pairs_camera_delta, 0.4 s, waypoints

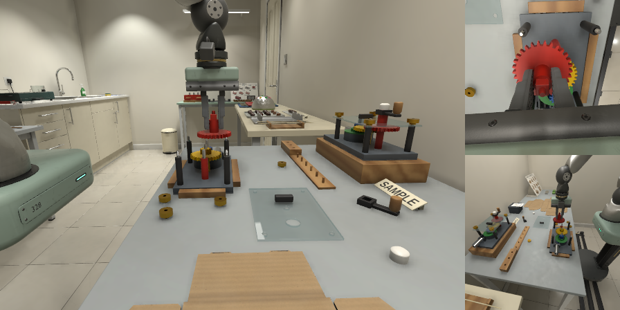R -43 -72 552, 1 96 28, -100 4 -8, 21. Base. Camera 1029, -1 -96 -28

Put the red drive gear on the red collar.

position x=-24 y=+25 z=-2 rotation rx=+0.4 ry=-0.6 rz=+0.2 grip=-21 | base forward=+0 left=+0 turn_left=+0.0
